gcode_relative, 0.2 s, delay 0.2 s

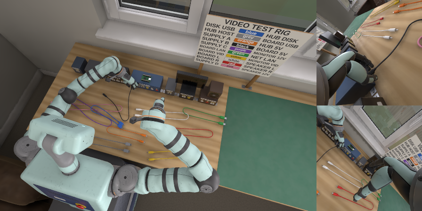R 433 -270 1054, 0 0 -100, 100 0 0, 81, tips 13 -10 103, 18 89 104, 3 90 105. L 642 -39 796, -3 -1 -100, 9 100 -1, 21, tips 13 -23 104, 20 -56 105, 5 -56 105. Base. Camera 174 -351 1792, 36 11 -93, 26 -97 -1

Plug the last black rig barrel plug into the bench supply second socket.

T2 G91 G1 X-10.5 Y-4.2 Z20.5 A0.1 B-1.5 C1.5 S20.6
